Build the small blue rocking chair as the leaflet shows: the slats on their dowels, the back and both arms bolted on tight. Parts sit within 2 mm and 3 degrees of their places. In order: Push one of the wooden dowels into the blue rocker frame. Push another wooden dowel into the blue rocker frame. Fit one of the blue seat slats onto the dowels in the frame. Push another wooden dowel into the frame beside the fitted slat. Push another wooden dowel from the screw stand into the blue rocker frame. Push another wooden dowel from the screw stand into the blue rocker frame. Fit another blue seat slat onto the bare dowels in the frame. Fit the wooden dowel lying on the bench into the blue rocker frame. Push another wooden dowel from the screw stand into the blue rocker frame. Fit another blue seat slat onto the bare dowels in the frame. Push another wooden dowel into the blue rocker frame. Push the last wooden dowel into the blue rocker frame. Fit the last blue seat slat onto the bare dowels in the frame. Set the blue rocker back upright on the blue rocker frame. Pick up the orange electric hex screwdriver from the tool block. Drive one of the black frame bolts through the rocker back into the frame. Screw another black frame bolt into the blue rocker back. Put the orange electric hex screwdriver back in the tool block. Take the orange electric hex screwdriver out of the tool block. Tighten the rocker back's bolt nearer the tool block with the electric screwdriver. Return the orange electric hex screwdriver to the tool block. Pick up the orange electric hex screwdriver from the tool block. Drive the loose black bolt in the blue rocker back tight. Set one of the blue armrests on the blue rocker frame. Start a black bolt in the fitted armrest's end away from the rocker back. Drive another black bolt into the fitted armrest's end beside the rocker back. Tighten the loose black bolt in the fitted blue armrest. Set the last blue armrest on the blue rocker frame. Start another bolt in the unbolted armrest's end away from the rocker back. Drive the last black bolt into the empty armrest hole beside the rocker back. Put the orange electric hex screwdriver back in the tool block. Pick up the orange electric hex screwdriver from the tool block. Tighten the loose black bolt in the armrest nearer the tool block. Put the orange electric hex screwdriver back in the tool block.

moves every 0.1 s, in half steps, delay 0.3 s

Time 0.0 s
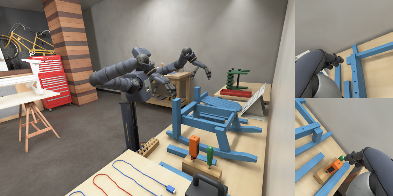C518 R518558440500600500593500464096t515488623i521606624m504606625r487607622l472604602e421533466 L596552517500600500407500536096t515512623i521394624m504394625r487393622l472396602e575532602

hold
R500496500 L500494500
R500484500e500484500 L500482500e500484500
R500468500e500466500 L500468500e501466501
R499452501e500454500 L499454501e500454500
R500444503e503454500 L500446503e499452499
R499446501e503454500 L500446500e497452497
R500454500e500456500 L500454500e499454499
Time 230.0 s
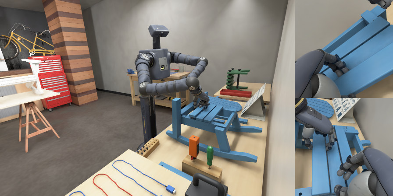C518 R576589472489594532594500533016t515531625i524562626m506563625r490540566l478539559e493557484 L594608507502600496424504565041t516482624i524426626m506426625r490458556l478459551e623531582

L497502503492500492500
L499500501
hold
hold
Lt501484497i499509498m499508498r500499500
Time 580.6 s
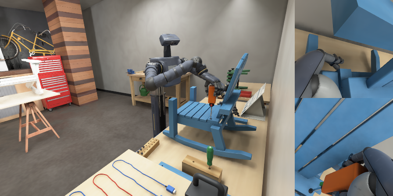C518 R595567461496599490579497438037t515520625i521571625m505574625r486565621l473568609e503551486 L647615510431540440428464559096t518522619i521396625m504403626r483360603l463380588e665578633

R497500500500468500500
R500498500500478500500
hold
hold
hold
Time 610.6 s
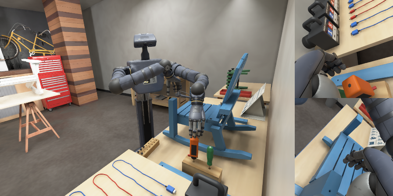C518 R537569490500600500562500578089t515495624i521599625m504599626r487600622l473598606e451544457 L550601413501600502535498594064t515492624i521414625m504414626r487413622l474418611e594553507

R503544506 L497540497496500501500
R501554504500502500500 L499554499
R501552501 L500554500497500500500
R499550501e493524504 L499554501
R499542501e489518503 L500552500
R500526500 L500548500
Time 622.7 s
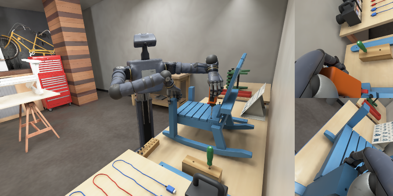C518 R538585491500600500563500578057t514510625i521582625m504583625r487576622l473577609e449552458 L593567462499600499523501597039t506480623i520431625m505423626r486429621l472432609e631540556

hold
L500498500t518463486i499519495r500501500
Lt517462486
L500498500499496501500t517463486
Rt506519498i499490500 L501498501499508501500
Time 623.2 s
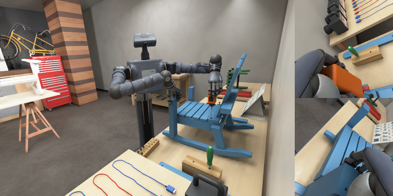C518 R538585491500600500563500578057t514510625i521582625m504583625r487576622l473577609e449552458 L593567462499600499540501592038t514479624i521429625m504424626r486431621l472432609e630541555

L501500501500520500500t517464487i499518495
L501500501499524499500t516466488
L500500503500526500500
L500498503499528501500t512467489i499518495m500515495r501500500
L500498503499526501500t510468489m500513495
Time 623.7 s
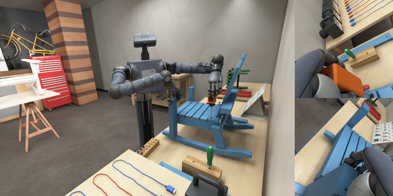C518 R538585491500600500563500578057t515510625i521582626m504583625r487576622l473577609e449552458 L593567462500600499552501585038t519479624i520428626m503426626r486432621l472432609e630542554

L500498500500514500500t507470490m501512496
L500498500500504500500t504471491i500517495m501511496
Lt500472492i500516496m501509497r501503499
Lt499473492
Rt505515499i499492499m499495499 L499498501500496500500t497472492
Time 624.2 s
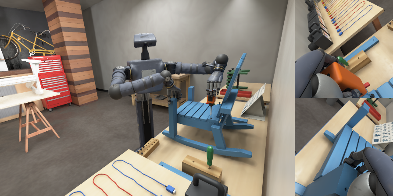C518 R538585491500600500563500578057t515510625i521582626m504583626r487576622l473577609e449552458 L593567462499600500568501574036t526479624i519428625m503428625r487432621l472432609e629543552

R500498500t502505500i500497500m500498500 L500498500500488500500t497472492r501502500
Rt500499500i500501500m500501500r500501500l500501500 L500498500500480500500t496471492i500517496m501510497
Rt500498500i500502500m500502500r500503500l500503500 L500498500499478501500
R500496500t500497500i500503500m500503500r500504500l500504500 L499498499499480501500t497470491i500516496r501504499
R500494500t500496500i500504500m500504500r500505500l500505500 L499500499500486500500
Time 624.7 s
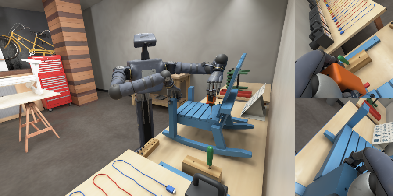C518 R538585491500600500563500578059t515509625i522583626m504584626r487576622l473578609e449552458 L593567462499600500562501578037t522479624i519428625m503428626r488432622l472432609e630542553

R500488500t500490500i500510500m500509500r500516500l500513498 L499500499t499471491i500514496
R499474501t500492500
R500458500501502499500t500495500
R499448499506508497500
R497448497511518494500t500501500 Lt499468490i500515496
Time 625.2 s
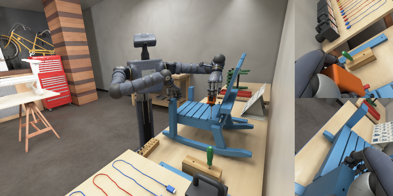C518 R538582491500600500563500577078t515500625i522592626m504592626r487591622l472591608e450551458 L593567462499600500555501584037t518481625i520429625m503427626r488430622l472432609e630542554

R497456497516526493500
R497466497517532491500 Lt493468490i501518496m501511496r501504499
R497472497520532491500e460500500 Lt491469490
R499472496520532491500i499500500e462502501 Lt489469490i501519495
R501474496518532490500e463506503 Lt488470490
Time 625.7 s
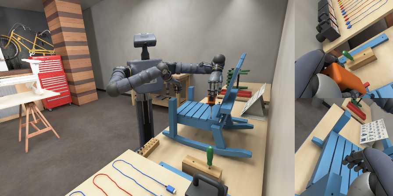C518 R538570491506599510576489564079t515500625i522594626m504594626r487594622l472593607e445548457 L593567462499600500554501584035t524478624i519428625m503428626r488433621l472432609e630542554

R504480496518532490500 Lt487471490i501518495m501510496
R506484492520532491500 Lt486472491
R508488489520532491500
R513492490518532490500 Lt485471491i500517496
R516496487518534490500
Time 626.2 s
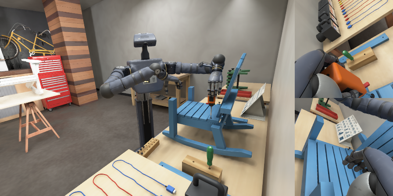C518 R539563490519595523589473536079t515500625i521594626m504594626r487594622l472593607e435550458 L593567462499600500553501585036t523479624i520428625m503429625r488433621l472432609e630542554

R518502487520532491500 Lt485471490
R521506484520532491500
R523506483517532491500
R523506483517532491500
R521506484518532490500
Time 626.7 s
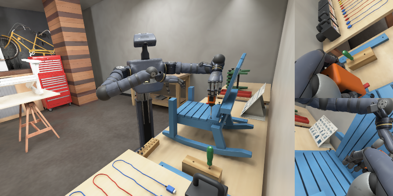C518 R544562487535588532593462503079t515500625i521594626m504594626r487594622l472593607e430554460 L593567462499600500553501585036t519480624i520429625m503428625r488432622l472432609e630542554

R523506486518534490500
R523506486520534491500 Lt488469489m502511496
R524506484520532491500
R523506486518532490500
R523506486518534490500
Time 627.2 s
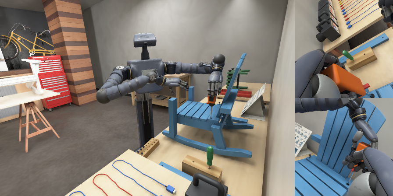C518 R551564483552579533585457469079t515500625i521594626m504594626r487594622l472593607e429560461 L593567462499600500553501585037t517480624i520429625m503428625r487431622l472432609e630542554

R521506484518534490500
R524506484518532490500
R524506484518532493500
R523506486518534493500
R524506487518534490500e541552530
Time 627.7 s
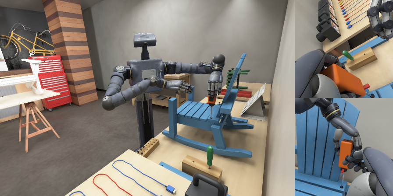C518 R558565479567568528567459439079t515500625i521594626m504594626r487594622l472593607e435575467 L593567462499600500553501585037t515480624i520429625m504428625r487431622l472432609e630542554

R524506487518532490500
R524506487518532490500
R524508487517532491500
R524508487518534493500
R524506487520534491500
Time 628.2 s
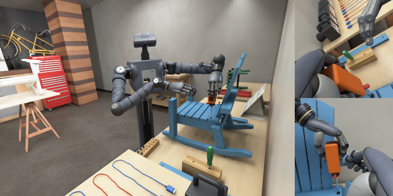C518 R564566474579558517542467416079t515500625i521594626m504594626r487594622l472593607e447588475 L593567462499600500553501585037t515480624i520429625m504428625r487431622l472432609e630542554

R525506489518532490500
R525506489517532491500
R524506487517532491500e555514538
R524506487520532491500e550500521
R525506489520532491500e545484503
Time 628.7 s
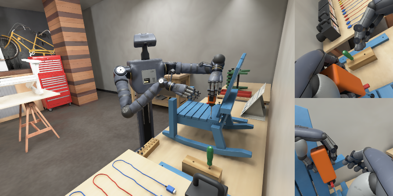C518 R571568470587550501513481403079t515500625i521594626m504594626r487594622l472593607e462597486 L593567462499600500553501585037t515480624i520429625m504428625r487431622l472432609e630542554

R525504489517532491500e542472489
R521502490513528493500e535470484
R516502493511520494500e527474487
R507502496e514484491
R501500499503504500500
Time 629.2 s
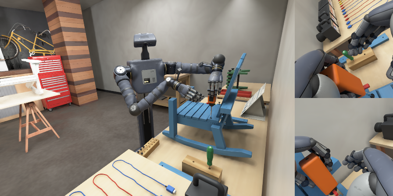C518 R578569466588544484483497401079t515500625i521594626m504594626r487594622l472593607e473593487 L593567462499600500553501585037t515480624i520429625m504428625r487431622l472432609e630542554

hold
R500498500500500500500
Rt500503500i500498500m500496500r500496500l500499501
R511506497i500497500e500488489
R520512494t500503500e503476477
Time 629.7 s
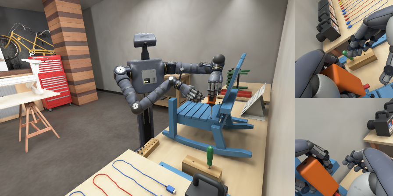C518 R579569466588544481478500402079t515500625i521594626m504594626r487594622l472593607e475591486 L593567462499600500553501585037t515480624i520429625m504428625r487431622l472432609e630542554

R527514493t500503500i500499500m500499500e506470475
R527514493t501513500i500495500m500497499e508468477
R527512496t500502500i500499500m500499500e510468479
R525512494t500510500i500494500m500497500e511468480
R525512494t500493499i500501499m500502500e513468482
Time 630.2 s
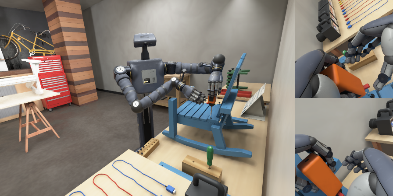C518 R584572464588544481478500402069t515506625i521590626m504590625r487590622l472592608e477585482 L593567462499600500553501585037t515480624i520429625m504428625r487431622l472432609e630542554

R527512493e514466483
R525514494i500503500m500502500e513466484
R523512494t500497500e513468487
R514506497e508480492 Li501515496m501510497r500506498
hold
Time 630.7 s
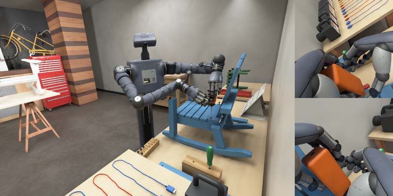C518 R591575463588544481479500402071t515504624i521589625m504590625r487590622l472592608e480576477 L593567462499600500553501585037t515480624i520429625m504428625r487431622l472432609e630542554

hold
hold
hold
hold
Rt500505500i500497500m500496500r500496500l500496501
Rt500513500i500489500m500488500r500488500l500488501
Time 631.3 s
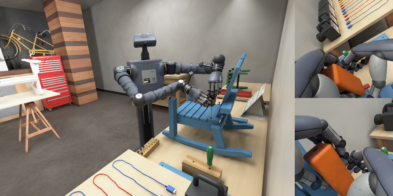C518 R593576462588544481479500402072t515504624i521590626m504590625r487590622l472592608e481574476 L593567462499600500553501585037t515480624i521429625m504428626r487431621l472432609e630542554

Rm500488500r500488500l500487501
Rt500511500i500489500m500488500r500488500l500489500
Rt500510500i500488500m500488500r500488500l500490499
Rt500505500i500490500m500495500r500495500l500497500
Rt500498500i500498500m500499500r500495500l500496500
Rt501516497i500491498m500497498
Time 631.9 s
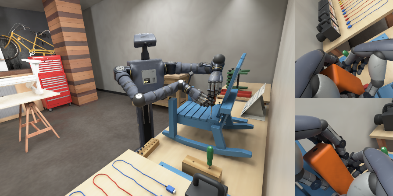C518 R593576462588544481479500402044t515517625i521577626m504574626r487574622l472575609e481574476 L593567462499600500553501585037t514480624i521429625m504428626r487431621l472432609e630542554

Rt502534490i500482495m500492497
Rt504546482i500475492m500488496
Rt504543483
Rt504543483i499472492m500485496r500497500l500497500
hold
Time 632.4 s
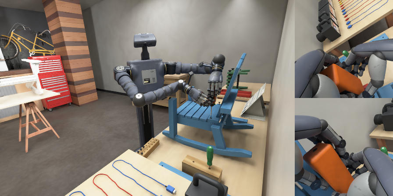C518 R593576462588544481478500402040t516520624i521576625m504573625r487569622l472571609e481574476 L593567462499600500553501585037t514480624i521429625m504428626r486431621l472432609e630542554

Rt503542483
hold
Rt503540485i501473493
Rt503539485
Rt502538486i500474493m501486496
Rt502537487i499475494 Lt492470490
Rt502536487m501487496
Rt501535488i500476494
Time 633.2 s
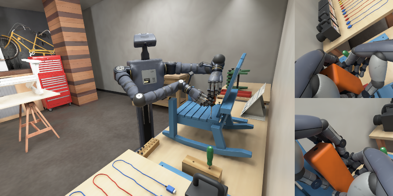C518 R593576462587544480478500403040t516520624i521576626m504573625r487567622l472569609e482574476 L593567462499600500553501585036t514479624i521429625m504427626r486431621l472432609e630542554

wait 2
R500500497500492500500t501534488e487492490 L500498500499492499500
R500500497500486500500e480484480 L500498500499480499500
R497498497500484500500e476480476 L499498499499474501500
R497498497500484500500 L500498497499474501500
R500500497501484499500t501536488 L501498499500474500500
R499500499500484500500 L501498499500472500500t496470490m500512496
R497498497500484500500 L501498499499472499500
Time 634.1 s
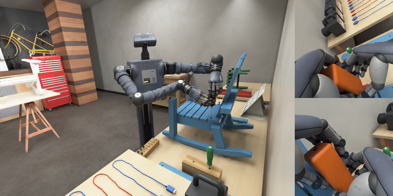C518 R593576462589544487485500401040t516520624i521576626m504573625r487567622l472569609e478571473 L593567462499600499539501592037t512479624i521429625m505427626r486430622l472432609e630541556

R499498499499482499500 L503498497499472499500t501470491
R497500497500482500500 L503498497500474500500
R497500497500484500500 L503498497500474500500t502469491m499514496
R497500497500486500500 L503498497499472499500
R497500497500486500500t501534489 L503498497499472499500
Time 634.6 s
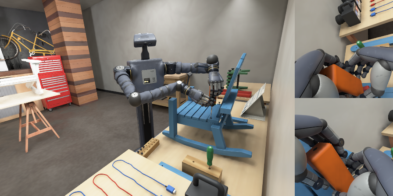C518 R594576462590544498498500400039t516521624i521576626m504573625r487567622l472569609e474570470 L594567461499600499514501599037t509479624i522430625m505426626r486431621l472432609e630541556

R497500497500486500500 L503498497500472500500t504469491i499513497m499513496e501492499
R497500497500488500500 L504498499500472500500t507469491i499512497
R496500499499492499500 L504498499500480497500t510470492i499510498
Lt513471493
Lt515472493i498509498r501505498
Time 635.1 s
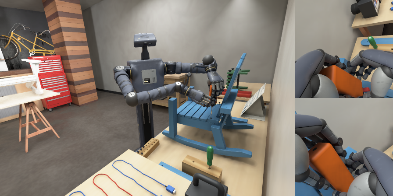C518 R594576462589544510511500401040t516520624i521576626m504574626r487567622l472569609e470568468 L594567461499600498490501600036t505480623i522432625m505426626r486431621l472432609e630539554

L503498500500498500500t512472493
Rt502532489m500486495r501496499 Lt509473493m499512496r501503499
R499502499499498501500 L501498499500498500500r501502500
R500502497499490501500 L501498499500488500500
R500502494500482500500 L501498499500478500500i499511497
